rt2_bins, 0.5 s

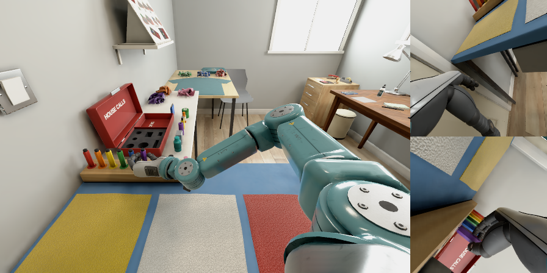R 616 -286 941, 89 -42 -15, 43 90 0, 17, tips 16 29 125, 22 61 126, 5 61 125. L 332 106 794, -3 0 -100, -100 0 3, 96, tips 15 12 123, 21 -106 124, 4 -106 125. Base. Head -50 32. Camera 155 -69 1314, 55 -65 -53, -77 -64 0

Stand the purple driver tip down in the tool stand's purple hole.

0 103 140 135 128 128 128 177 128 124 127 128 133 128 128 134 128 128 128 128 128 128 128 0 128 128 128 128 128 128 128 128 128 128 128 128 128 128
